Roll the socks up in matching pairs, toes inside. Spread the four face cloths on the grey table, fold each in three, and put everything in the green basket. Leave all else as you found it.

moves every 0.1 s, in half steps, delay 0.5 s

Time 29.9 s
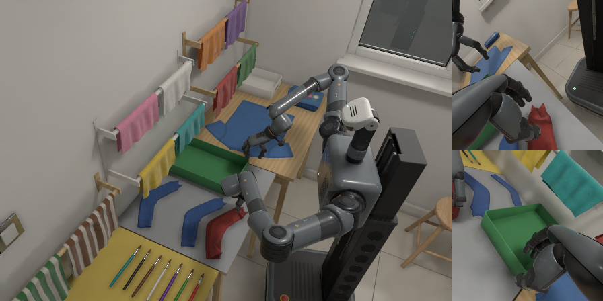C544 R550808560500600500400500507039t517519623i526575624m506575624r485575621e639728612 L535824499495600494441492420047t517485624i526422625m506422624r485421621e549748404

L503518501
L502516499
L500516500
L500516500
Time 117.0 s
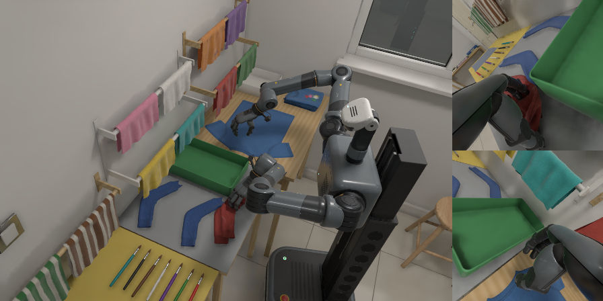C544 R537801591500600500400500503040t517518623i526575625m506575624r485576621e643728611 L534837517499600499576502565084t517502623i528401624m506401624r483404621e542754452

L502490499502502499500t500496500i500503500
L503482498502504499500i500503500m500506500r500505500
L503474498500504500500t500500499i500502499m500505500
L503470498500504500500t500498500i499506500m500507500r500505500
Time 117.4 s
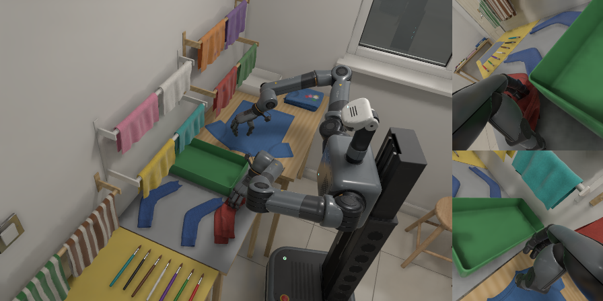C544 R537801591500600500400500503040t517518623i526575625m506575624r485576621e643728611 L533837518499600499571502571082t517501624i528404625m506401625r483406621e542756454

L503468498500504500500t500496500i500504500r500505500
L503470498500504500500t500496500i500505500m500505500
L503482498i500504500m500505500
Lt500497500i500501500m500501500
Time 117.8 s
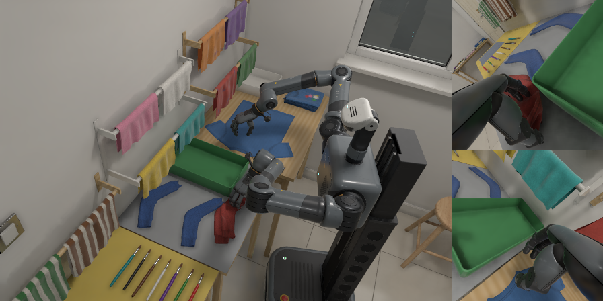C544 R537801591500600500400500503040t517518623i526575625m506575624r485576621e643728611 L534833518499600500572501569072t517496624i528409625m506407625r484411621e542754452

Lt500487500i500507500m500504500
Lt500497500i500502500m500501500
L499500498500502500500t500501500i500501500m500502500r500502500
L490500487501512497500t500501500i500501500m500501500r500503500
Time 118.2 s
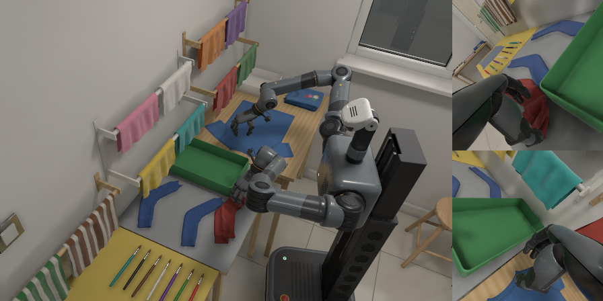C544 R537801591500600500400500503040t517518623i526575625m506575624r485576621e643728611 L535827517499600500574501567061t517492624i527415625m506413625r484416621e541751450

L479502475502522496500t500491499i500506500m500503500r501506500
L476504470502524496500t500499500i500502500m500502500r500502500e496482454
L478506471502526496500t500496500i500505500m500505500r500505500
L483506482502526496500t500498500i500505500m500505500r500505500
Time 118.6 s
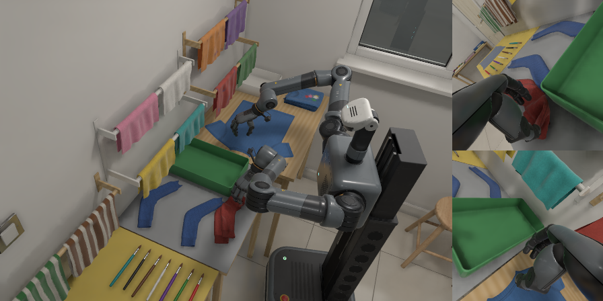C544 R537801591500600500400500503040t517518623i526575625m506575624r485576621e643728611 L535827517499600500574501567053t517486624i527418625m506416625r484416621e541751450

L489510488502524496500t500497500m500505500
L494512494502516496500m500505500
L496514498t500497500i500503500m500502500
L498518501t499500500i500499500m500502500
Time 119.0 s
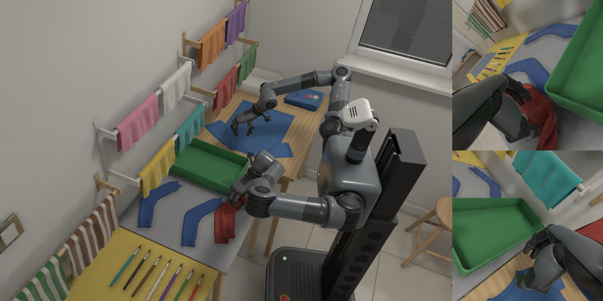C544 R537801591500600500400500503040t517518623i526575625m506575624r485576621e643729611 L530828512502600501585498553047t517483624i526421625m506419625r485421621e541748440

L501520502502502499500t500501500
L500520500
L499520498501502497500r500499500
L500516500
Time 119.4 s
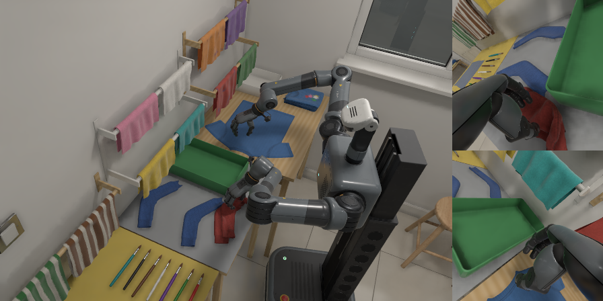C544 R537801591500600500400500503040t517518623i526575625m506575624r485576621e643728611 L529831510505600502591495542038t517480624i526427625m506425625r485425621e541748436

L498510501t500502500i500498500m500498500r500497500
L499504503502492499500t500503500i500497500m500497500
L502504503501484497500t500502500
L500502504501480497500t500505500i501493500m500493500r500496500e500502516
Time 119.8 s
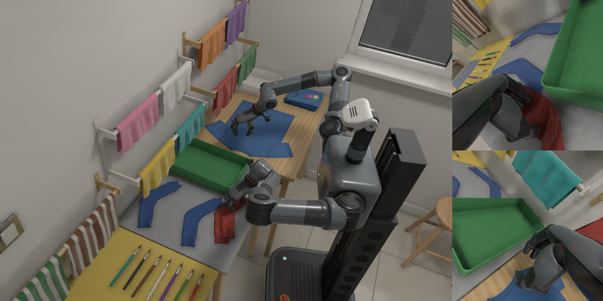C544 R537801591500600500400500503040t517518623i526575625m506575624r485576621e643728611 L528835510506600503591493540039t517481624i526425625m506425625r485425621e540751436

L501502506501478497500t500502500i500495500m500496500r500498500
L502502508502478496500t500506500i501491500m500491500r500495500
L503502510502478496500t500502500i501494500m500495500r500498500
L503502510501478497500t500506500i501490499m500491500r499494500
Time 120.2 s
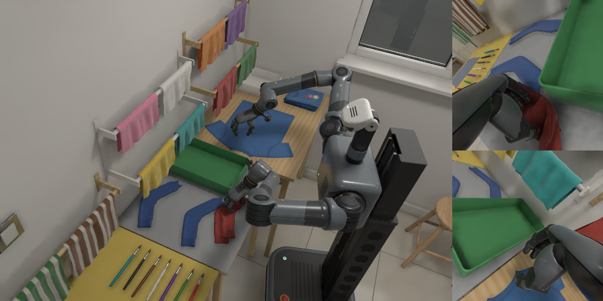C544 R537801591500600500400500503040t517518623i526575625m506575624r485576621e643728611 L528836511507600504588492547043t517483624i526424625m506423624r485423621e540752437

L502502508501480497500t500503500i501494499m500495500r500497500
L501502509501482497500t500507500i501490499m500491500r499493500
L502502508500486500500t500503500i501494500m500496500r500497500
L503502510500486500500t500508500i501490500m500492500r499493500
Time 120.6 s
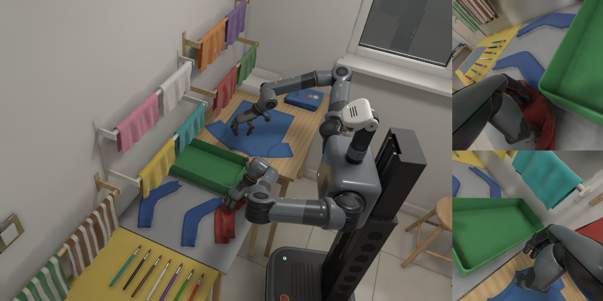C544 R537801591500600500400500503040t517518623i526575625m506575624r485576621e643729611 L529836513507600506579490561055t517488624i527417625m506415624r484418621e540753440

L503502510500486500500t500504500i500495500m500496501r500497500
L501502509500488500500t500508500i501492499m500492500r499493500
L501502509500488500500t500505500m500495501
L502504508500486500500t500507500i501492499m500492500r499493500
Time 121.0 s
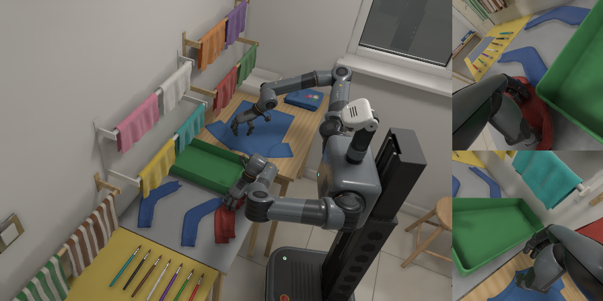C544 R537801591500600500400500503040t517518623i526575625m506575624r485576621e643729611 L529836515507600507571490570069t517493624i528408624m506408624r484412621e541755444

L504504507500488500500i500496500m500495500
L503504505498492501500t500505500i500500501m500494500r500495500
L505506504495496503500t501504500m500495500r500496500
L505506504493498504500t501504499r500496500
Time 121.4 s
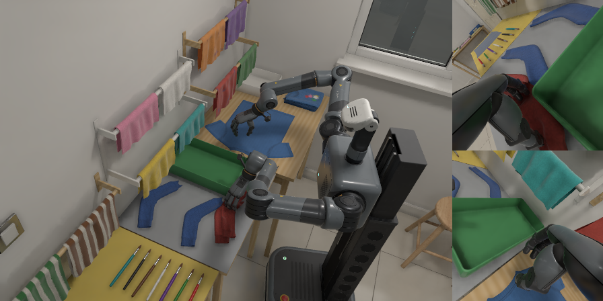C544 R537801591500600500400500503040t517518623i526575625m506575624r485576621e643729611 L529836517505600507564491577085t516501624i529399623m506400624r483406621e541757447

L505506504495500503500t500497500i499505501m500502500r500502500
L504502502497502502500m500505500
L504496500498506501500t500494500i499507500m500509500
L506490499499508503500t500495500i499506500m500512501r500504500
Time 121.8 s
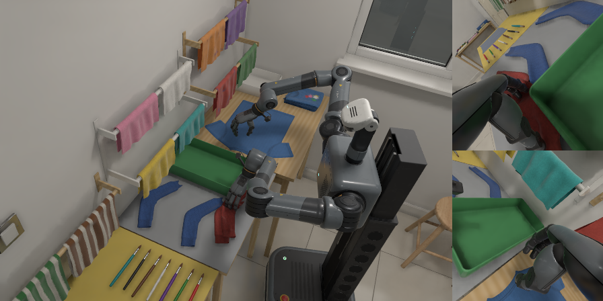C544 R537801591500600500400500503040t517518623i526575625m506575624r485576621e643729611 L530836518503600504560495580095t517507624i529398624m506394624r483400621e542758451

L508484498499508503500t500493500i499507500m500508501r501506500
L511476498498508501500t500495500i499506500m500506500r501510500e497478499
L512472497498508501500t500493500i499508500m500507500r500505500
L513468495498508501500m500511500r501508500
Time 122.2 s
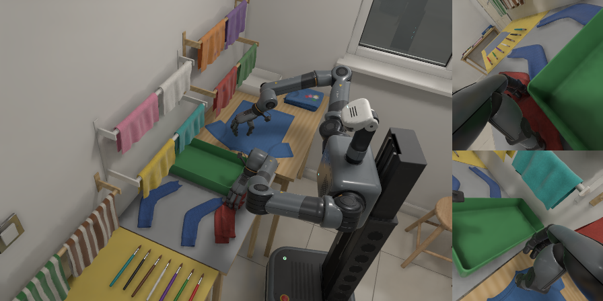C544 R537801591500600500400500503040t517518623i526575625m506575624r485576621e643729611 L531836519501600502562498579087t517504624i528402625m506398624r483402621e542758453

L513468495498508501500t500495500i499505500m500505500r500504500e501466497
L510480497t500496500i500504500m500505500r500504500
L503492498t500496500m500503500r500503500
L500498500t500493500i500504500
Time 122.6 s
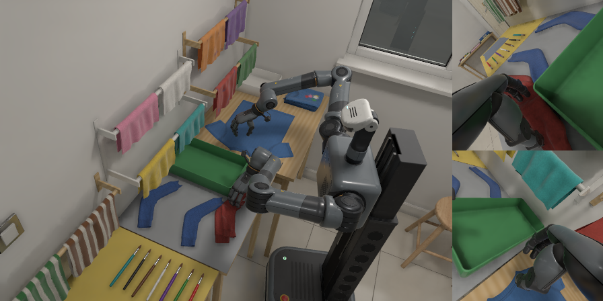C544 R537801591500600500400500503040t517518623i526575625m506575624r485576621e643729611 L533831518500600501567500574071t517497624i527411625m506408624r484410621e542754453

Lt500499500i500501500
L502502503t500495500i500504500m500502500r500505500
L507506519500496500500t500499500i500502500m500502500r500502500e507490528
L511510535500488500500t500497500i500502500r501507500e514488552
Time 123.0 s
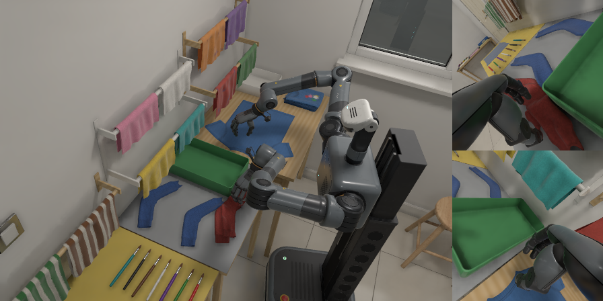C544 R537801591500600500400500503040t517518623i526575625m506575624r485576621e643729611 L535827517499600500569501572059t517491624i527417625m506415625r484415621e542749452

L511512540500486500500t501486498i499508499m500505499r501506500e515502554
L511514535500486500500t500496500i500505500m500505500r500505500e513512543
L508514526500486500500t500496500i500505500m500510500r501506499
L504512519500488500500t499499501i500503501m500504501r500506499
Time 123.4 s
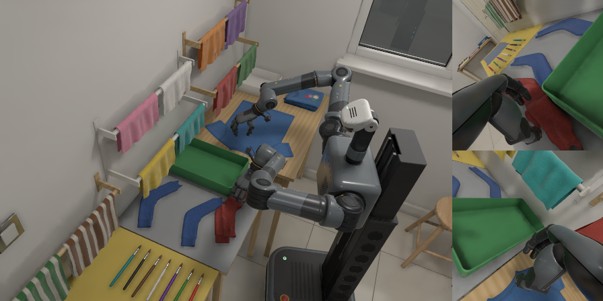C544 R536800591500600500400500503040t517518623i526575625m506575624r485576621e643729611 L536828520499600500567500574051t517487624i527420625m506418625r484419621e543748454

L503514512500492500500i500504500m500505500
L502516508t500497500i500504500m500503500
L500518504t500495499i500504499m500504499
L500520504502502499500t501489498i499506499m500505499
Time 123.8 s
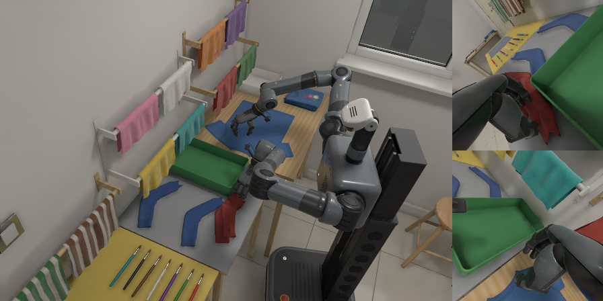C544 R537801591500600500400500503040t517518623i526575625m506575624r485576621e643729611 L537830527499600499560501580039t517480623i526426624m506424625r485425621e546750465

L501518502t500499500i500501500m500501500
L501516502t500496500i500502500m500501500r501506500
L501512502t500494499i500504500m500503500r501507500
L500508500500502500500t500495499i500503500m500503500
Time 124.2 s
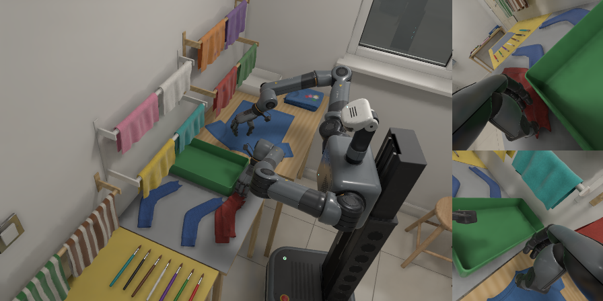C544 R537801591500600500400500503040t517518623i526575625m506575624r485576621e643729611 L538834529499600499557501582031t517477624i526430624m506429625r485430621e547753468

Lt500498500r500504500
Lr500503500
L501504502500500500500t500502500
Lt500502500r500500501
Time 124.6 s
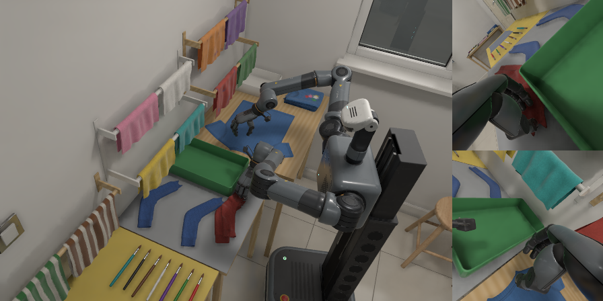C544 R537801591500600500400500503040t517518623i526575625m506575624r485576621e643729611 L538837530500600500557500582022t517471623i525433624m506432624r486434621e547755468

Lt500503501i500499501r500496500
Lt500501501i500500501m500501501r500497500
Lt500496500i500502500m500501500r500501500
Lt501487497i499507498m500504499r500504500
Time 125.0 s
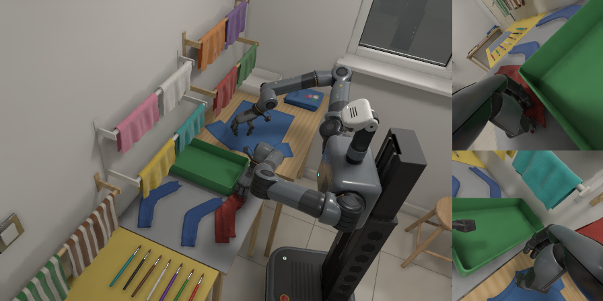C544 R537801591500600500400500503040t517518623i526575625m506575624r485576621e643729611 L538837530499600499558501582018t517469623i525436624m506434624r486439621e547755468

Lt501485496i499508498m500505499r500505500
Lt501487496i499507498
Lt501491497i500505499m500504500r500503500
Lt501492497i500506498m500503499
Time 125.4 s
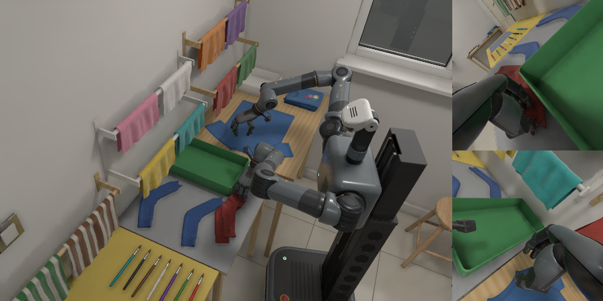C544 R537801591500600500400500503040t517518623i526575625m506575624r485576621e643729611 L538837530499600499558501582017t517469623i525436624m506435624r486437621e547755469

Lt502488495i499509497m500504499r500502500
Lt502484493i499511496m500505498r500502500
L499502498t503480491i499514495m500506498
Lt503479490i499515494r500502500
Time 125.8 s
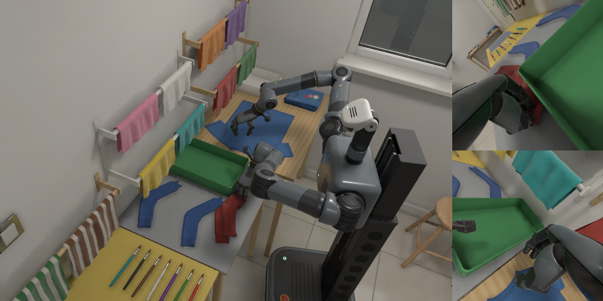C544 R537801591500600500400500503040t517518623i526575625m506575624r485576621e643729611 L538837530499600499558501582000t518458620i525442623m506440623r486441621e547755469

Lm500506498r500502500
Lt504478489i499516494r500502500
Lm500507498r500502500
hold
L501498497500502500500t504477488i499517493m500508497r500502500
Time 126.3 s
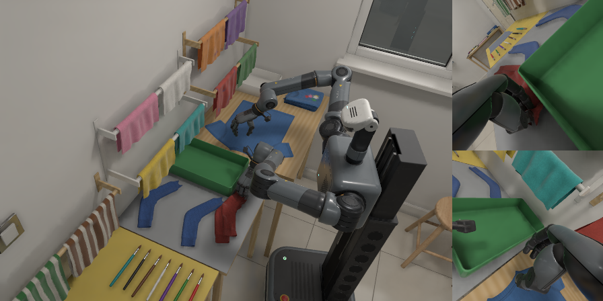C544 R537801591500600500400500503040t517518623i526575625m506575624r485576621e643729611 L538837530499600500558501582000t517456620i524443623m506443623r487444621e547755468

L501490497500504500500
L500480496500504500500
L499472491
L498474489500502500500
L497480488500504500500
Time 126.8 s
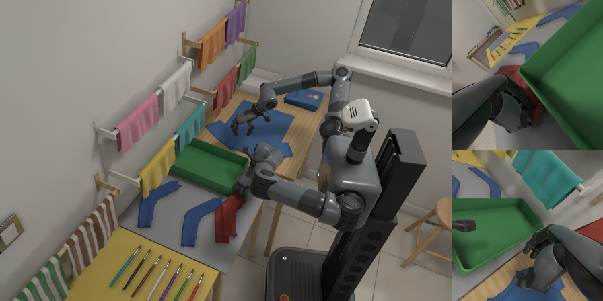C544 R537801591500600500400500503040t517518623i526575625m506575624r485576621e643729611 L538837529499600500558501581000t517456620i524444624m506444623r487446621e547755468

L495486480500506500500
L491490473500506500500
L488494463499506498500
L485496458499504498500
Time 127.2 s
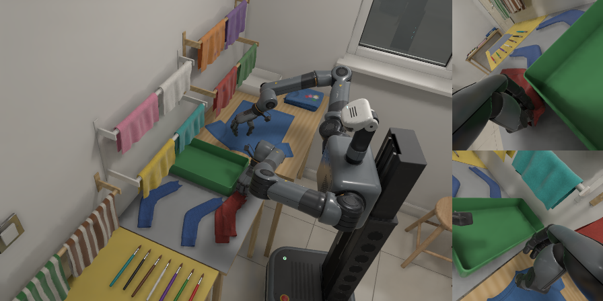C544 R537801591500600500400500503040t517518623i526575625m506575624r485576621e643729611 L538832528499600500560501580000t517456621i524444624m506444623r487447621e546752465

L486498460500504500500e492484466
L488498468500506500500
L490500475500506500500
L493504481
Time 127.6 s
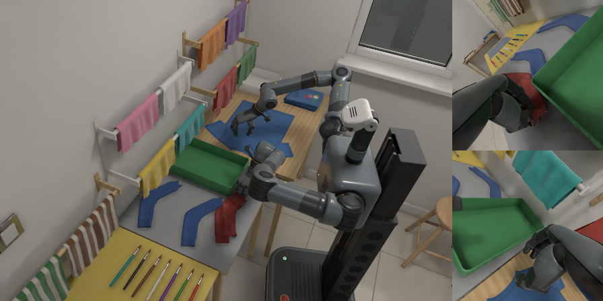C544 R537801591500600500400500503040t517518623i526575625m506575624r485576621e643729611 L535830521500600500564501577000t517456621i524444624m506444623r487447621e544749459

L495508487500502500500
L496512489500504500500
L497514490
L499514494498502501500
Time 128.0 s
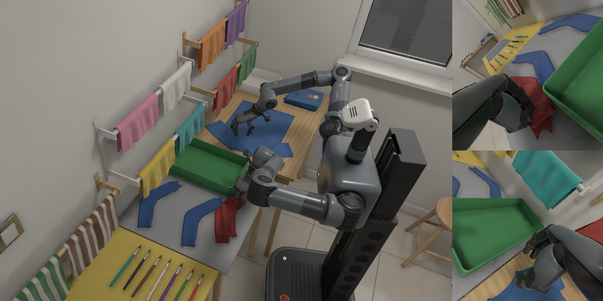C544 R537801591500600500400500503040t517518623i526575625m506575624r485576621e643728611 L533829515500600500567500574000t517456621i524444624m506444623r487447621e542746452

L499510498
L500504500500502500500
hold
hold
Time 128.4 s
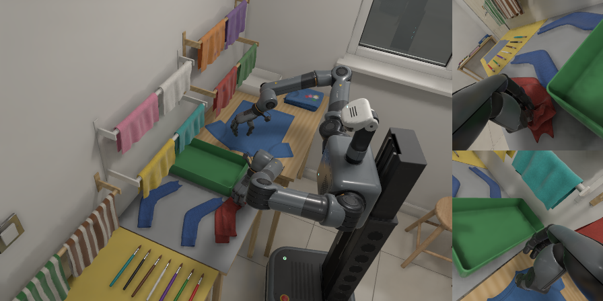C544 R537801591500600500400500503040t517518623i526575625m506575624r485576621e643728611 L532832512500600500568500573000t517456621i524444624m506444623r487447621e542747449

hold
hold
hold
hold
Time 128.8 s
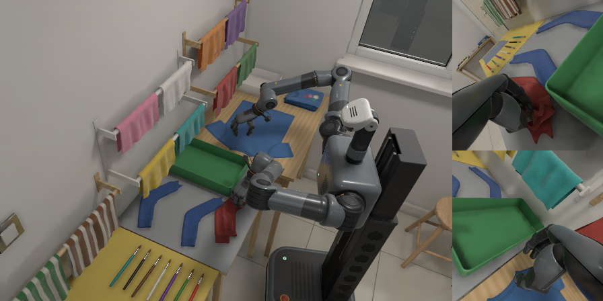C544 R537801591500600500400500503040t517518623i526575625m506575624r485576621e643728611 L532833512499600499569501572000t517456621i524444624m506444623r487447621e542747450

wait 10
L495486491
L489470481500504500500
L487466478
L487470478500504500500
L484476477500504500500
L484480477500506500500
L484484477e503480473
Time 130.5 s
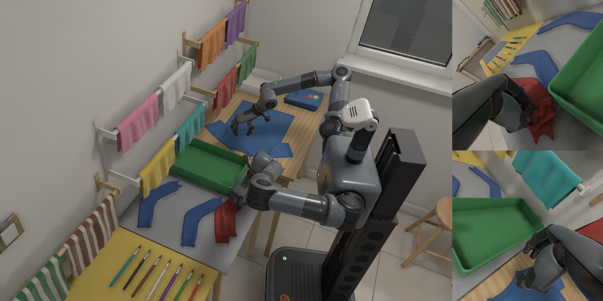C544 R537801591500600500400500503040t517518623i526575625m506575624r485576621e643728611 L531829509499600500571501571000t517456621i524444624m506444623r487447621e541745447

L482490473500504500500e504482475
L480496470500504500500
L476500467500504500500
L476502463500506500500
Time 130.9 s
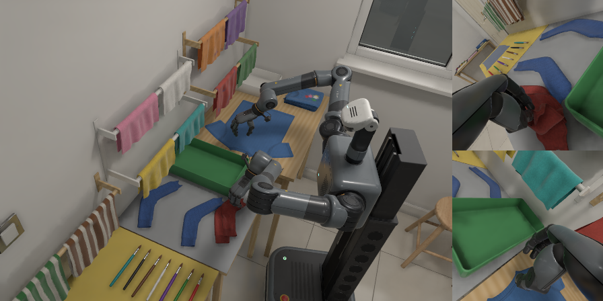C544 R537801591500600500400500503040t517518623i526575625m506575624r485576621e643728611 L527824504499600500573501568000t517456621i524444624m506444623r487447621e541741440

L474502459
L473502462500504500500
L477502465498504501500
L483504475500504500500
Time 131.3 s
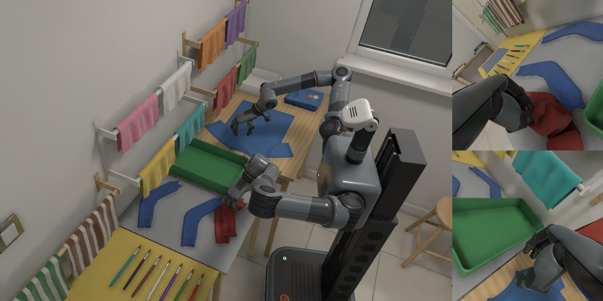C544 R537801591500600500400500503040t517518623i526575625m506575624r485576621e643729611 L523823498499600500575501566000t517456621i524444624m506444623r487447621e542738433

L489506485500504500500
L497512495
L504520507500502500500
L508522514
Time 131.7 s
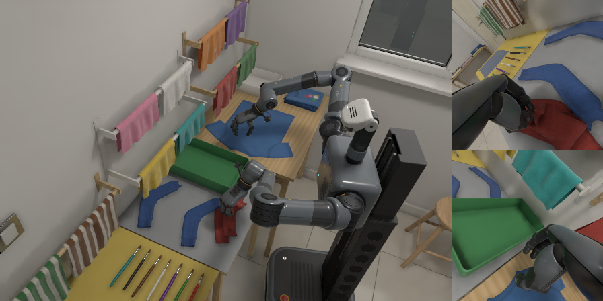C544 R537801591500600500400500503040t517518623i526575625m506575624r485576621e643729611 L518824490499600500577501564000t517456621i524444624m506444623r487447621e543738424

L510520517e494510522
L515512521500498500500e494504526
L516502523500496500500
L517498525500496500500
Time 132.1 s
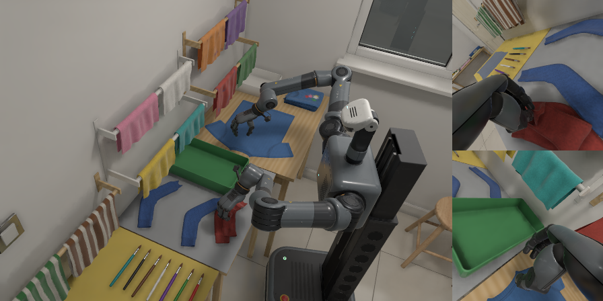C544 R537801591500600500400500503040t517518623i526575625m506575624r485576621e643729611 L517827489500600500579501562000t517456621i524444624m506444623r487447621e543739423

L519498528500496500500
L522498529500494500500
L523498531
L521498532500496500500
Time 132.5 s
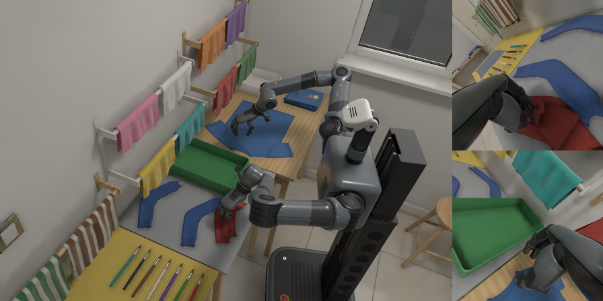C544 R537801591500600500400500503040t517518623i526575625m506575624r485576621e643728611 L520829493500600500578501563000t517456621i524444624m506444623r487447621e542741429

L520498530500496500500
L521500527500496500500
L520504526500496500500e501502530
L518506524
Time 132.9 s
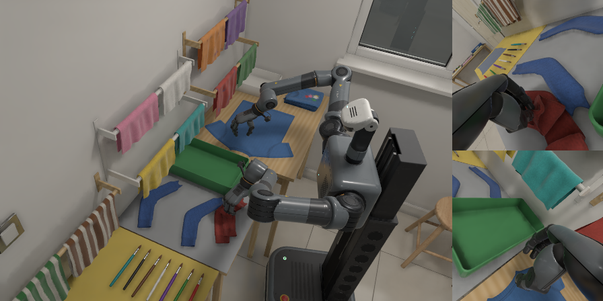C544 R537801591500600500400500503040t517518623i526575625m506575624r485576621e643728611 L525829501499600500575501566000t517456621i524444624m506444623r487447621e541742435

L517508525500498500500
L516510523500496500500
L516512520
L510506513
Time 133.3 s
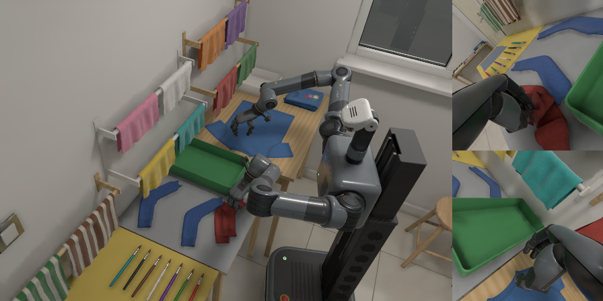C544 R537801591500600500400500503040t517518623i526575625m506575624r485576621e643729611 L528829506499600499573501568000t517456621i524444624m506444623r487447621e541744442

hold
hold
L500500500
hold
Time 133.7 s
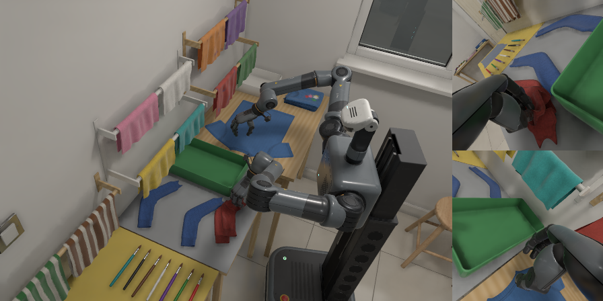C544 R537801591500600500400500503040t517518623i526575625m506575624r485576621e643729611 L532831511500600499572501570000t517456621i524444624m506444623r487447621e541746448

hold
hold
hold
hold
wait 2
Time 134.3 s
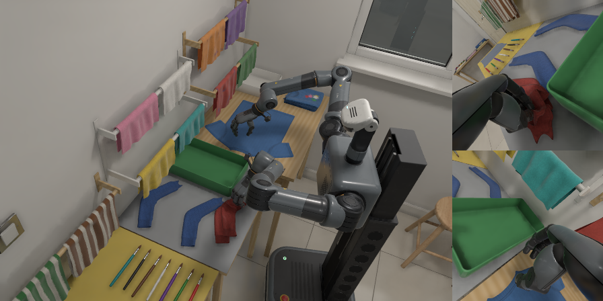C544 R537801591500600500400500503040t517518623i526575625m506575624r485576621e643729611 L532831512499600499572501569000t517456621i524444624m506444623r487447621e541747449

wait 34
L508500507500504500500
L512502514500510500500
L513504515500512500500
L511506512500512500500
L509506508502512499500
L506508506502510499500
L501510502500508500500
L500512500
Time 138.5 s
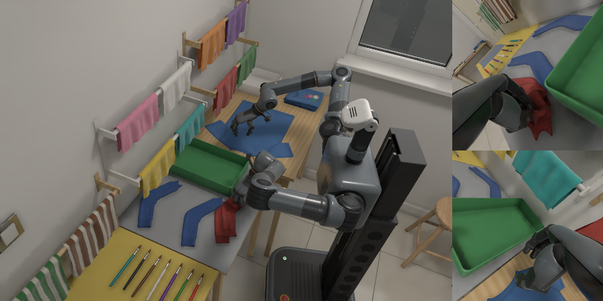C544 R537801591500600500400500503040t517518623i526575625m506575624r485576621e643729611 L534832514499600499575501566000t517456621i524444624m506444623r487447621e542747450

L499512498500502500500
L499512498
L499508498501502502500t503484493i499512495m500505498r500499500
L499506498t501499500i500503499m500499500r500495500
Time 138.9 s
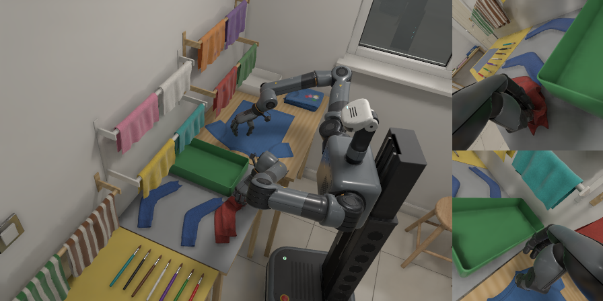C544 R537801591500600500400500503040t517518623i526575625m506575624r485576621e643729611 L536834516500600500581501559000t517456621i524444624m506444623r487447621e542747451

L499504498498500501500t500512503i501494501m500494501r499492500
L499504498t500511503i500496501m500495501
L500504500t500518503i501489501m500490501r499491500
L500504500t500511502i501494501m500496501r500497500
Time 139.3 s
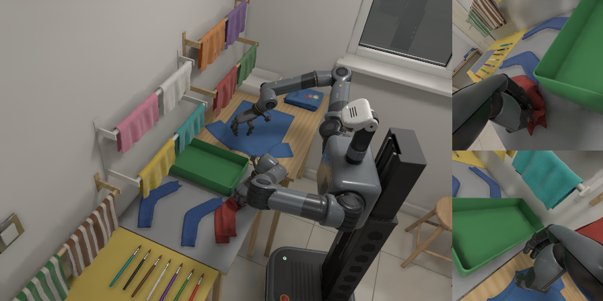C544 R537801591500600500400500503040t517518623i526575625m506575624r485576621e643729611 L536836515499600500582501558000t517456621i524444624m506444623r487447621e542749451

L499504498499500503500t500514500i501488500m500490500r499493500
L499506498t500513499i501487500m500489500r499493500
Lt500512499i501487500m500488500
L500506500501500497500i501490500
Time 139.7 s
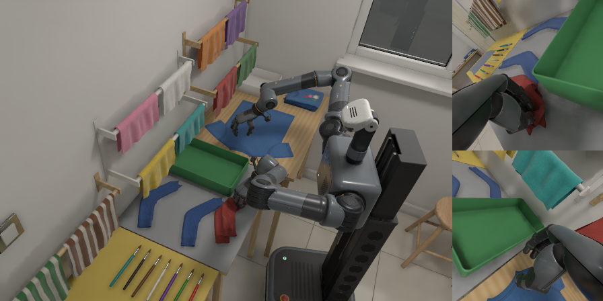C544 R537801591500600500400500503040t517518623i526575625m506575624r485576621e643729611 L535837515499600499582502558008t517465623i525441624m506440624r486440621e542749451

Lt500500499r500501500
L499506498502500496500t500486499i500504500m500503500r500503500
Lt502473495i499513498m500508499
Lt503465490i498519496m500511498
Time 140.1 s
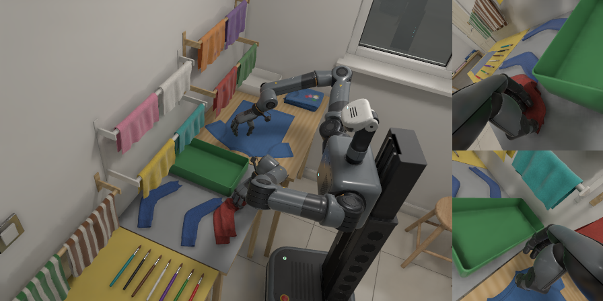C544 R537801591500600500400500503040t517518623i526575625m506575624r485576621e643729611 L535837515497600499582503558033t517480623i526430624m506430624r486432621e542749452

Lt503471490i499517496m500509498
L503504501i499511497m500507499r500502500
Lt501491497i499509498m500505500r500504500
Lt501489496i499511498m500505500r500505500
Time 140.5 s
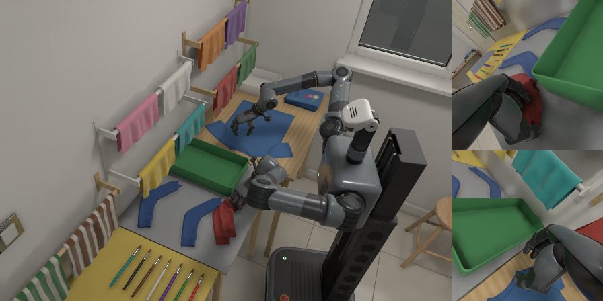C544 R537801591500600500400500503040t517518623i526575625m506575624r485576621e643729611 L535837515498600500582502558035t517478623i526427624m506427624r486432621e542749451

Lt501490497r500505500
L503504501t501488495i499512496m500505499r500504500
Lt501489496i499512497r500504500
Lt502487495i499513496m500505499
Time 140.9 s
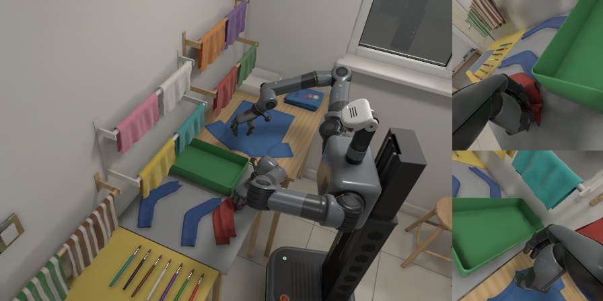C544 R537801591500600500400500503040t517518623i526575625m506575624r485576621e643729611 L535837515499600500582501558000t519454617i525438622m506437622r486434621e542749451

Lm500505499r500502500
L503506501t502483492i499516494m500507498r500502500
Lt502482491i499517494r500502500
Li499518494
